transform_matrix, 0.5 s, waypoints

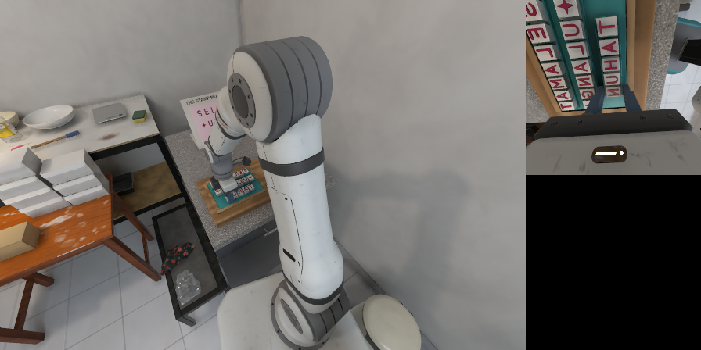R 463 121 61, 0 0 -100, -97 -25 0, 34. Base. Head -17 46. Camera 1 126 637, 66 -20 -72, -29 -96 0
matrix: 0.252 -0.968 0.001 0.463 -0.968 -0.252 -0.002 0.121 0.002 0.000 -1.000 0.061; gripper: 0.034
base: 0.000 0.000 0.000
head: -0.299 0.802

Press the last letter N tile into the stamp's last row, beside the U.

matrix: 0.252 -0.968 -0.002 0.474 -0.968 -0.252 -0.001 0.118 0.000 0.003 -1.000 0.102
